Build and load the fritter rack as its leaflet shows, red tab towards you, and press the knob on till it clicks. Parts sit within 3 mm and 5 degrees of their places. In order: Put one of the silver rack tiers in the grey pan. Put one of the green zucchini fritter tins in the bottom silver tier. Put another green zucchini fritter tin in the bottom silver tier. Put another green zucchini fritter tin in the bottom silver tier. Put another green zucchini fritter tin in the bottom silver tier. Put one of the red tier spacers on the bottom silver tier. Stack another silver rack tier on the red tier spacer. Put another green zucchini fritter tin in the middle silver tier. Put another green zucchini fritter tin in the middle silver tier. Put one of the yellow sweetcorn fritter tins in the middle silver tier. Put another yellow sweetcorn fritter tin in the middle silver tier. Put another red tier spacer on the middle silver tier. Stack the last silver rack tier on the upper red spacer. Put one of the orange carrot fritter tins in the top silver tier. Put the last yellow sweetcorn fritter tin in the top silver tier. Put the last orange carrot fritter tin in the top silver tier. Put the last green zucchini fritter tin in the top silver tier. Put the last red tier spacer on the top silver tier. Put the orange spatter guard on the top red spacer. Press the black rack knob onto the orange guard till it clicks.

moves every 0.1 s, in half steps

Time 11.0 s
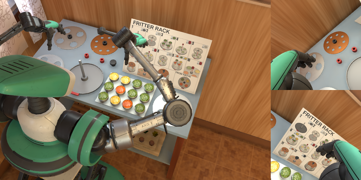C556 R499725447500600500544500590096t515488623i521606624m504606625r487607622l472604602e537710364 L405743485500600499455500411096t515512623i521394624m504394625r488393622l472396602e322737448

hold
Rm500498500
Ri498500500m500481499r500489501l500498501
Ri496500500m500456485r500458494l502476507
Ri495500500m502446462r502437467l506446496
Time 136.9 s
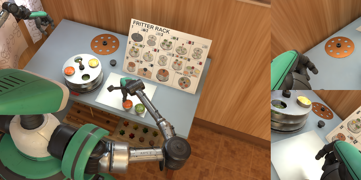C556 R487786433484599498484499599042t515507625i515585626m506543574r490540565l479539559e536735334 L387755516528594480441500419021t514479624i515428625m506457574r490460566l478461560e320733436

R527534460
R512520482
hold
hold
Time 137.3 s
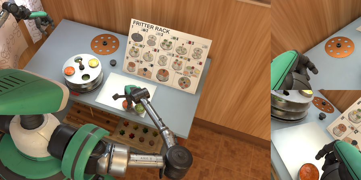C556 R491791427483599498484500599042t515507625i515585626m506543574r490540565l479539559e537734328 L387755516528594480441500419021t514479624i515428625m506457574r490460566l478461560e320733436

hold
R500514500t500502500i500498500
R502528501
R502534501t500507500i501494500m500500499r500500499l500500499e499504507
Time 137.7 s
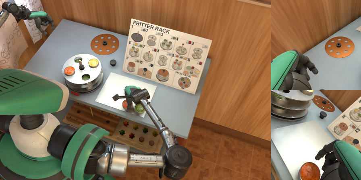C556 R491794427483599497484500599040t515509625i515584626m506543574r490540565l479539559e536735328 L387755516528594480441500419021t514479624i515428625m506457574r490460566l478461560e320733436

R500530500t500503500i500498500m500500501r500500501l501500500
R500520500t500507500i500496500l500500501
R498512499t500503500i500495500l500500501
Rt500503500
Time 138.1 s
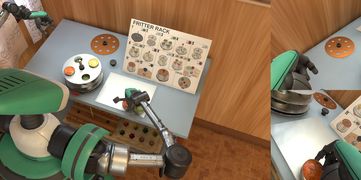C556 R491798428483599497484500599033t515514625i515580626m506543575r490540566l479539560e536736329 L387755516528594480441500419021t514479624i515428625m506457574r490460566l478461560e320733436

Rm500500499r500500499l500500499
Rt501509499i501492499m500500497r500500497l500500498
Rt501514498i501486498l501500497
R500496500m500500497r500500497
R497480503500502500500t501516497i501484497m500500497r500500497l501501497
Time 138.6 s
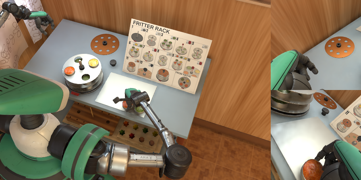C556 R491798428483599497484500599031t515515625i515578626m507544571r491540563l479539557e536736329 L387755516528594480441500419021t514479624i515428625m506457574r490460566l478461560e320733436

R490462510500504500500m500500497
R471452523500506500500m500500497r500500497l500500498
R451454537500508500500m500500497l500500498
R434456549500510500500i502485498m500500497r499500497l500500498
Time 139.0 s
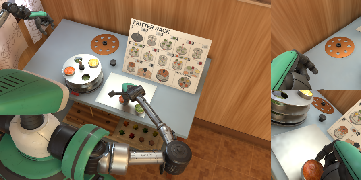C556 R486790432483599498488500599031t515515624i515578625m507544567r491540560l479540554e536736334 L387755516528594480441500419021t514479624i515428625m506457574r490460566l478461560e320733436

R425456553500510500500
R421452549501510498500m500500497r500501498l500501498e482500591
R419448545501512498500
R418448539501512498500
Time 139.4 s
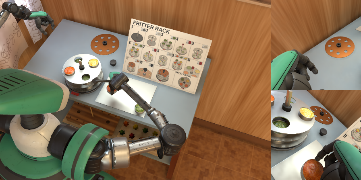C556 R470781442483599499496500600031t515515624i515578625m507544564r490541557l479541552e533737352 L387755516527594480441500419021t514479624i515428625m506457574r490460566l478461560e320733436

R417450538500512500500m500501499r499501499l500501499
R414458538500512500500
R410470540501512498500e448490592
R409484541501510498500r500502499e441492587
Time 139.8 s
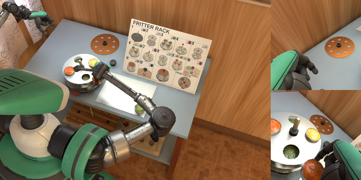C556 R452772451484599501505500600031t515515624i515578625m507545563r490542556l478542551e524736371 L387755516527594480441500419021t514479624i515428625m506457574r490460566l478461560e320733436

R414494541501510498500e439494577
R436508530500508500500
R461516519502506501500
R484514507
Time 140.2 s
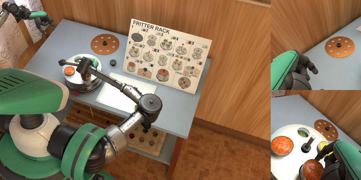C556 R439773457484599502511500599031t515515624i515578625m507545563r490543556l478542551e514736383 L387755516528594480441500419021t514479624i515428625m506457574r490460566l478461560e320733436

hold
hold
hold
R500506500
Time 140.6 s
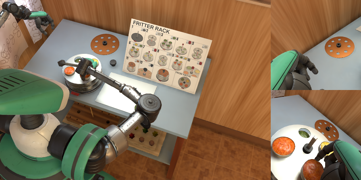C556 R438774458484599502511500599031t515515624i515578625m507545563r490543556l478542551e513736383 L387755516528594480441500419021t514479624i515428625m506457574r490460566l478461559e320733436

R499512502
R499514502
R500510500t501512499i501488499
R500506500t500504500i500496500
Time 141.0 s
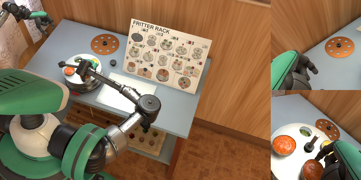C556 R438777458484599502511500599031t515515624i515578626m507545563r490543556l478542551e513738383 L387755516528594480441500419021t514479624i515428625m506457574r490460566l478461559e320733436

R500504500t500499500i500501500
Rt500499500
Rt500499500i500502500
Rt500498500i500502500
Rt500494500i500505500m500500502r500499501l500499501
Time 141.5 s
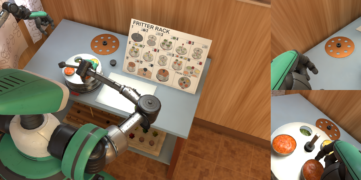C556 R438777458484599502511499599035t515513624i515581626m507545563r490543556l478542551e513738383 L387755516528594480441500419021t514479624i515428625m506457574r490460566l478461560e320733436

Rm500499506r500499502
Rt500497500m500500506r500498506l501498505
R504490498m500500506r500499504l501499504
R509472495500498500500m500500505r500499507l501498503
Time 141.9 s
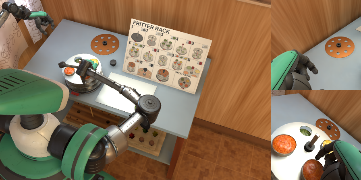C556 R438777458484599502511500599042t515508624i515585626m507544570r490541561l479540555e513738383 L387755516528594480441500419021t514479624i515428625m506457574r490460566l478461559e320733436

R527468486500496500500m500499504l501499503
R554484475500494500500r500499503
R579502467500492500500m500500501r500500502
R592514461500490500500r500500501l500500501e561498420
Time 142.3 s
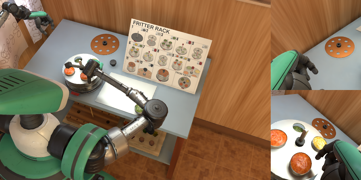C556 R448773454484599502507499600041t515508624i515585626m507543573r490540565l479538558e521737375 L387755516528594480441500419021t514479624i515428625m506457574r490460566l478461560e320733436

R596518460497490500500m500500501e559494413
R596520460497490500500l500500501e552494408
R594522458499490502500l500501501
R593522457500490500500
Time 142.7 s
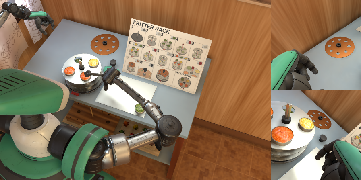C556 R467777445483599500500500600041t515508624i515585626m507543574r490540566l479539559e532736356 L387755516528594480441500419021t514479624i515428625m506457574r490460566l478461560e320733436

R591524453500490500500
R589524449500490500500
R589526446499490502500
R586526446499490502500
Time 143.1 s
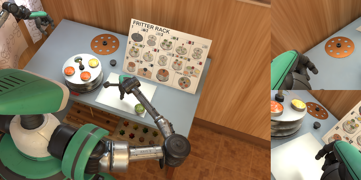C556 R486782435483599499493500600041t515508624i515585626m507543574r490540566l479539560e536734336 L387755516528594480441500419021t514479624i515428625m506457574r490460566l478461560e320733436

R586526446500492500500
R583524447500492500500
R572524453500492500500
R555526465499492502500
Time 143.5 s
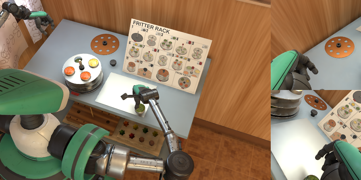C556 R502787424483599499487499599041t515508624i515585626m507543574r490540566l479539560e536731320 L387755516528594480441500419021t514479624i515428625m506457574r490460566l478461560e320733436

R533524478
R515512491
R503504497498500499500
hold
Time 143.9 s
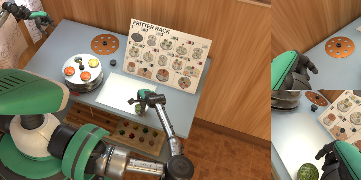C556 R507791421483599498485500599041t515508624i515585626m507543574r490540566l479539560e536731317 L387755516528594480441500419021t514479624i515428625m506457574r490460566l478461560e320733436

hold
R499514502
R499528502t500505500i500495500m500500499r500500499l500500499
R499534502t500502500i500499500m499500500r500499500l501500500
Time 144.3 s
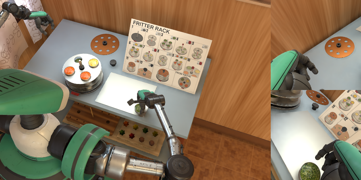C556 R507794421483599497485500599040t515509624i515584626m507543574r490540566l479539559e536732318 L387755516528594480441500419021t514479624i515428625m506457574r490460566l478461560e320733436

R500530500t500503500i500498500r499500500
R500522497t500508499i500493499m500500498r500500499l500500499
R500512500t500504500i500496500m501500500r500501500l500500501
R500504500t500504500i500495500l500500501
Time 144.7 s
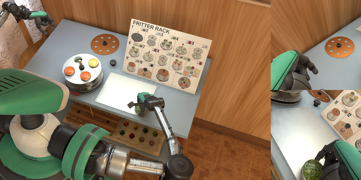C556 R507798421483599497485500599033t515514624i515580625m506543573r490540565l479539559e536733319 L387755516528594480441500419021t514479624i515428625m506457574r490460566l478461560e320733436

Ri500495500
Rt501509499i501490499m500500498r500500497l500500498
Rt501514498i502486498m500500497l501500497
R500496500m500500497r500500497
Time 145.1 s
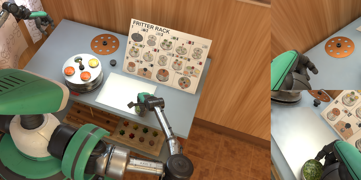C556 R507798421483599497485500599031t515515624i516578625m507543572r490540563l479539557e536733319 L387755516528594480441500419021t514479624i515428625m506457574r490460566l478461559e320733436

R495478503500502500500t500515498i501484498m500500497r500500497l501501497
R487458513500504500500t501515498m500500497e503486505
R470450533500508500500m500500497r500500497l500500498
R450452552500510500500m500500497r500500497l500500498
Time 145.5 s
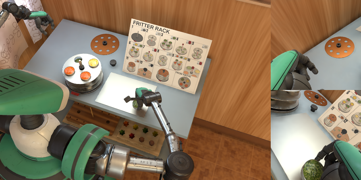C556 R503791425483599498488500599031t515515624i515578626m507543568r490540560l479540555e536731321 L387755516528594480441500419021t514479624i515428625m506457574r490460566l478461559e320733436

R434458567500512500500
R429460576500514500500m500500497r500501497l500501498
R427460579501514498500
R426460577501514498500
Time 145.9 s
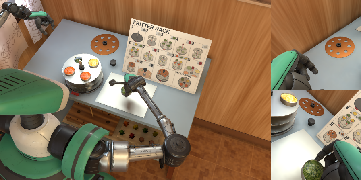C556 R488783441483599499498500600031t515515624i515578626m507543565r490541557l478541552e536735339 L387755516527594480441500419021t514479624i515428625m506457574r490460566l478461560e320733436

R426460577501514498500m500501498r499501499l500501499e477502603
R425462575500514500500e470496605
R425460575501514498500
R425462575501514498500
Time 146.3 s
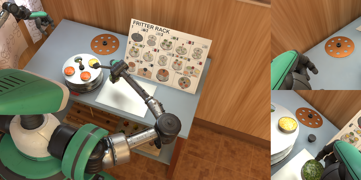C556 R473775457484599501508500600031t515515624i515578626m507544563r490542556l478542552e530735361 L387755516527594480441500419021t514479624i515428625m506457574r490460566l478461560e320733436

R425460575503514500500
R422464573500514500500
R421464570500514500500e430478588
R419464570501514498500e424474583
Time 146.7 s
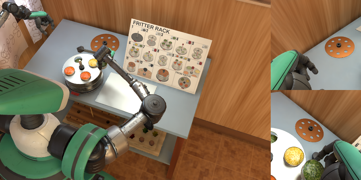C556 R457768472483599502518501598031t515515624i515578626m507544563r490542556l478542552e517732380 L387755516527594480441500419021t514479624i515428625m506457574r490460566l478461560e320733436

R416464568503512500500e418474575
R414468564503512500500e411478570
R413472561503514500500e406476560
R414490551501514498500e403484552
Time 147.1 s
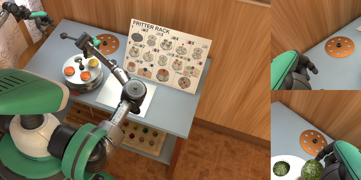C556 R439762486484599504527500596031t515515624i515578626m507544563r490542556l478542551e499727395 L387755516527594480441500419021t514479624i515428625m506457574r490460566l478461560e320733436

R416520529501514498500e418494536
R424552507501514498500e440498523
R447562495503512500500e464506512
R469550493502508501500e481510505
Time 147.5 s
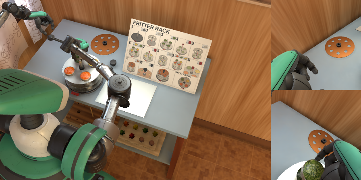C556 R426771488485599506535500594031t515515624i515578626m507544563r490542556l478542551e485726401 L387755516528594480441500419021t514479624i515428625m506457574r490460566l478461560e320733436

R487530494
R495512496
hold
hold
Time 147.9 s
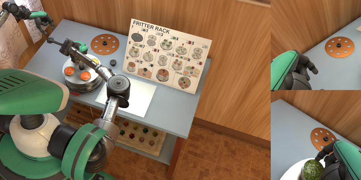C556 R424774487484599506536500593031t515515624i515578626m507544563r490542556l478542551e484728401 L387755516528594480441500419021t514479624i515428625m506457574r490460566l478461560e320733436

R502506501
R502512504
R502514504
R500510503t500511499i501489499m500501500r500501500
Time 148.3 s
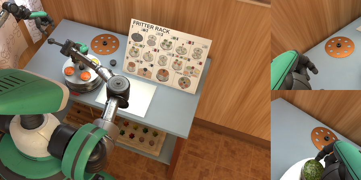C556 R425776488484599506536500593031t515515624i515578626m507544563r490542556l478542551e484729401 L387755516528594480441500419021t514479624i515428625m506457574r490460566l478461559e320733436

R500506500t500504500i500496500m500501500
Rt500499500i500501500m500499500r500499500
R501502498t500499500i500501500m500499500r500499500
Rt500498500i500502500
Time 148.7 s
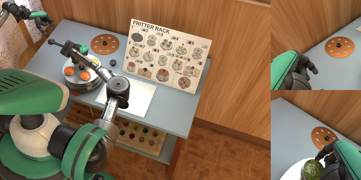C556 R425777488484599506536500593034t515513624i515580626m507544563r490541556l478542551e484729401 L387755516528594480441500419021t514479624i515428625m506457574r490460566l478461559e320733436

Rt500498500i500502500
Rt500495500i500505500m500500502r500500501l500499501
Ri500505500m500499506r500498503l500500503
Rr500499506l501498505
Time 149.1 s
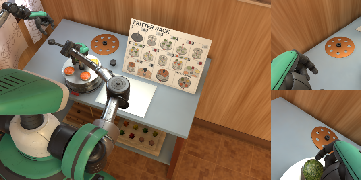C556 R425777488484599506536500593041t515509624i515585626m507543567r490540559l478541554e484730401 L387755516528594480441500419021t514479624i515428625m506457574r490460566l478461560e320733436

R498490499501500498500m500500506l500499503
R498470499m500500506r500500503l501498503
R498446499501498498500t500505500i500497500r500500504l501499504
R500426500500496497500t500511500i500492500e499460502
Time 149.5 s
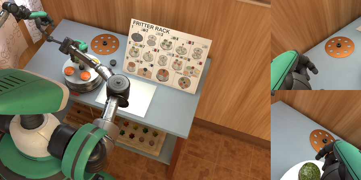C556 R425770488485599506535499594038t515511624i515584626m507543574r490540565l479539559e484727401 L387755516528594480441500419021t514479624i515428625m506457574r490460566l478461560e320733436

R508422496500496497500t500511500i500490500e506450499
R526430488499492494500t500510500i500489500e525456492
R552456478501490493500t501502499i501496499e550474484
R578486471500486490500t500498500i500497500e577492470
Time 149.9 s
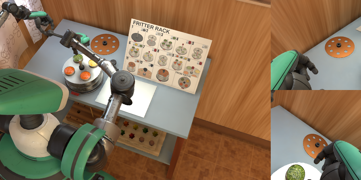C556 R432758485490599506530497595023t515520624i515573625m507543574r490540566l479539560e489719399 L387755516528594480441500419021t514479624i515428625m506457574r490460566l478461559e320733436

R596510465500484487500t500502500i500498500e586504462
R602520462500482487500i500495500l500500499e592510451
R600520461500482487500t500501500i500499500l500500499e586508446
R598522459500482487500t500501500l501500500e578508443
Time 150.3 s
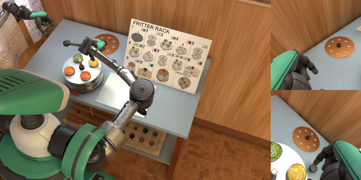C556 R453762477498600506517494598020t515521624i515571626m507543574r490540566l479539559e507720390 L387755516528594480441500419021t514479624i515428625m506457574r490460566l478461560e320733436

R600520461500482487500i500501500l500500501e573506436
R600522461500482487500e569508432
R600522458500482487500e563508430
R598522457500484487500e558508426
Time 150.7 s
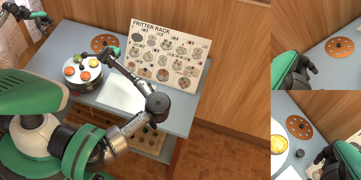C556 R473766469507599508504492600020t515522624i515571626m507543574r490540566l478539560e521722376 L387755516528594480441500419021t514479624i515428625m506457574r490460566l478461560e320733436

R598522457500484487500e552508424
R596524452500482487500e547508422
R595524451500482487500e541506419
R593526447500484487500e536506413
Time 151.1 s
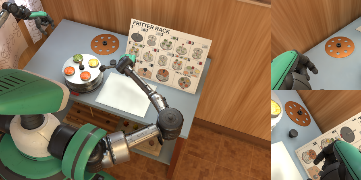C556 R494771459515598510491492599020t515522624i515571626m507543574r490540566l478539560e532723359 L387755516528594480441500419021t514479624i515428625m506457574r490460566l478461560e320733436

R591528446500484487500e529506415
R591530446500482487500e523506415
R592532449500482487500e519508414
R592530449501482486500e512506419
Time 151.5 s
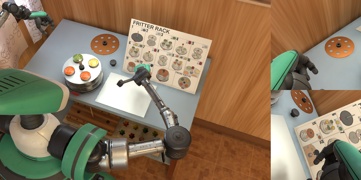C556 R513778448523596513478492597020t515522624i515571626m507543574r490540566l478539560e537725342 L387755516528594480441500419021t514479624i515428625m506457574r490460566l478461559e320733436

R590532447501482486500e507504423
R591532446500482487500
R593534447500482487500
R592534449501480486500
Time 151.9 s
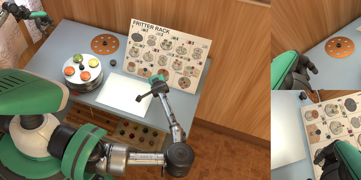C556 R532784437530594517465494593020t515522624i515571626m507543574r490540566l478539560e537726327 L387755516528594480441500419021t514479624i515428625m506457574r490460566l478461560e320733436

R586532452501482486500
R573526459502484488500
R554520469501488493500
R528510485
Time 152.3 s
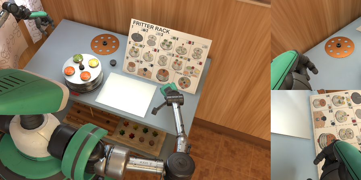C556 R546789429535591521455496589020t515522624i515571626m507543574r490540566l478539560e536726318 L387755516528594480441500419021t514479624i515428625m506457574r490460566l478461560e320733436

hold
hold
hold
R498498499
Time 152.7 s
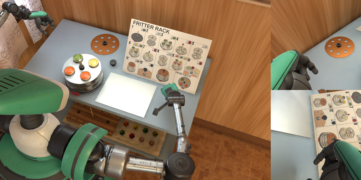C556 R546789429535591521455496589020t515522624i515571626m507543574r490540566l478539560e536726318 L387755516528594480441500419021t514479624i515428625m506457574r490460566l478461560e320733436

B500499500
B500494500
B501486500
B502478500
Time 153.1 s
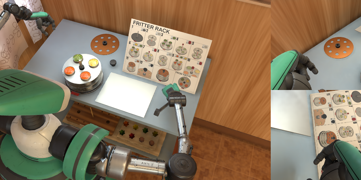C556 R548789428535591521455497589020t515522624i515571626m507543574r490540566l478539560e539726317 L389755515528594480441500419021t514479624i515428625m506457574r490460566l478461560e322733435

B503470500
B503462500
B503454500
B504448500
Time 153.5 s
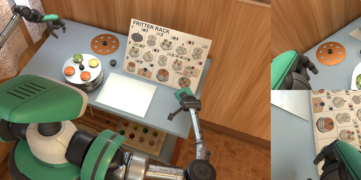C556 R564789422535591521455497589020t515522624i515571626m507543574r490540566l478539560e553726311 L405755509528594480441500419021t514479624i515428625m506457574r490460566l478461560e336733430

B505443501
B505438501
B505434500
B505432500
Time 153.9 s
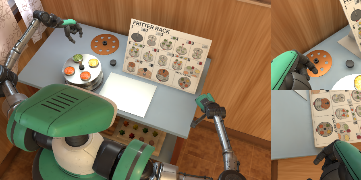C556 R588789413535591521455497589020t515522624i515571626m507543574r490540566l478539560e576726302 L429755500528594480441500419021t514479624i515428625m506457574r490460566l478461559e360733420

B505431500
B505430500
B505430500
B505432501
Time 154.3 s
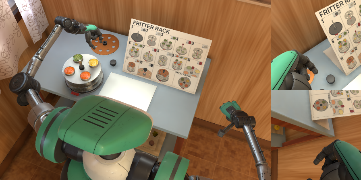C556 R615789402535591521455496589020t515522624i515571626m507543574r490540566l478539560e603726292 L456755489528594480441500419021t514479624i515428625m506457574r490460566l478461560e386733410

R500500500 B505435501
B505439500
B505444500
B504450500
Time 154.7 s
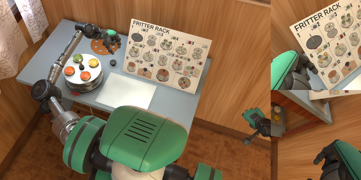C556 R638790393535591521455496589020t515522624i515571626m507543574r490540566l478539560e626726283 L479755480527594480442500419021t514479624i515428625m506457574r490460566l478461559e410733400

B503456500
B503463500
B502471500
B501479500
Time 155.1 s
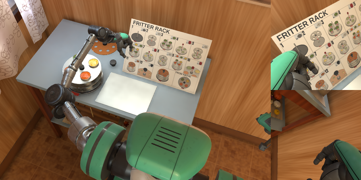C556 R652790388535591521455496589020t515522624i515571626m507543574r490540566l478539560e641726277 L493755474527594480442500419021t514479624i515428625m506457574r490460566l478461560e425733395

B501488500
hold
hold
hold
